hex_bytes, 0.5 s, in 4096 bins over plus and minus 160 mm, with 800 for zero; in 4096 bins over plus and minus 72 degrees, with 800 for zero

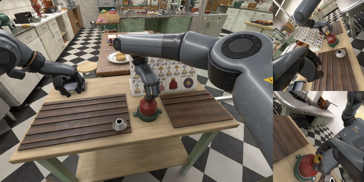R 61 360 417, 1 100 0, 48 -1 -88, 31, tips 17 25 123, 26 70 125, 6 74 125, -14 66 120. L -242 296 353, 0 100 0, -75 0 -67, 19, tips 17 -29 124, 25 -65 125, 6 -64 124, -13 -40 67. Base. Head 3 40. Camera 494, 0 64 77, 100 0 0

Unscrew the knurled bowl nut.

8128268017FD801CA88148007748058118828068008577FF7F588C801800800800800800800CC8800800800800800800800800800800800800800800800800800
